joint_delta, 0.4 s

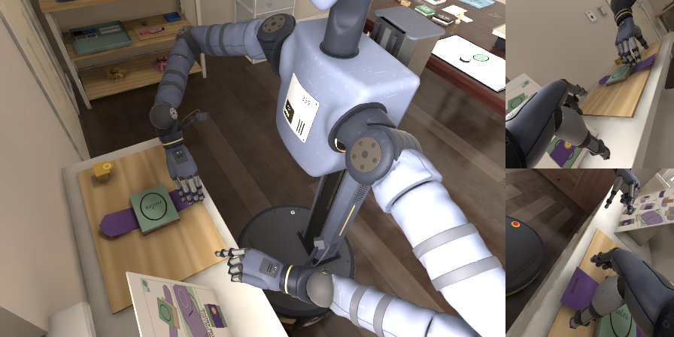R joints 63 52 -87 115 93 -51 -44, 382 -105 58, 0 0 -100, -14 99 0, 96, tips 15 -13 123, 21 107 124, 4 106 125, -12 107 121, -28 105 102. L joints 27 87 -86 134 -87 -26 136, 341 198 84, 43 -38 -82, -61 55 -57, 72, tips 15 12 123, 15 -106 124, 6 -43 75, -10 -40 66, -22 -39 60. Torso joints 647. Base. Camera 444 496 821, -26 -60 -76, -93 36 3

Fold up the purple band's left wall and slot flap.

R500500500500500500499476t500501500i495499500m502438451r502432451l507433467 L500500500500500500500499t500500500i500500500m500500500r500500501l500500500 B500500500
